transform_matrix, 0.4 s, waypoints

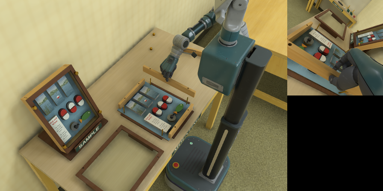R 320 -7 135, 1 11 -99, 2 99 11, 3, tips 15 34 124, 16 58 125, 7 45 63, -10 42 56, -22 42 51. Base. Camera -206 972 1326, 37 -52 -77, -81 -58 0
matrix: -1.000 0.020 0.006 0.320 0.021 0.994 0.106 -0.007 -0.004 0.106 -0.994 0.135; gripper: 0.003; thumb: 0.015 0.034 0.124; index: 0.016 0.058 0.125; middle: 0.007 0.045 0.063; ring: -0.010 0.042 0.056; little: -0.022 0.042 0.051
base: 0.000 0.000 0.000

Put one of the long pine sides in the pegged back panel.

matrix: -1.000 -0.004 -0.002 0.307 -0.004 0.995 0.104 -0.001 0.001 0.104 -0.995 0.120; gripper: 0.000; thumb: 0.016 0.046 0.120; index: 0.018 0.047 0.121; ring: -0.011 0.042 0.056; little: -0.022 0.042 0.050
